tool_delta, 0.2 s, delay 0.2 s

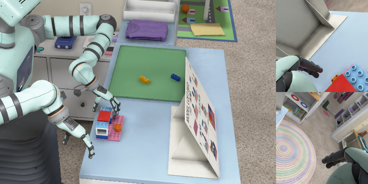R -160 933 986, 0 100 0, 88 0 -47, 81, tips 13 -10 103, 18 89 104, 3 90 105. L -102 1102 1384, 0 100 0, -99 0 11, 80, tips 13 7 104, 17 -86 105, 4 -85 106. Base. Camera 1204, 2 59 81, 100 -3 0

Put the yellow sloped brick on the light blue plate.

R500500500500500500500t500500500 L495498499500500501497t500496500i501504500m500502500
